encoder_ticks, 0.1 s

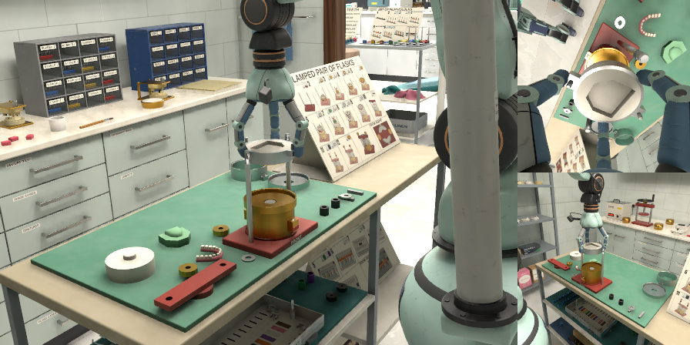R joints -1 1 121 0 51 1, 362 9 201, 0 0 -100, 100 1 0, 96, tips 0 -58 147, 49 27 147, -47 26 147. Torso joints 290. Base. Camera -246 839 499, 58 -75 -32, -80 -60 -4
2032,2062,3425,2044,2624,2060,96,0,-58,147,49,27,147,-47,26,147,290,0,0,2048

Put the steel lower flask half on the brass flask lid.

2033,2115,3467,2047,2529,2057,81,0,-36,145,15,10,140,-14,10,139,290,0,0,2048
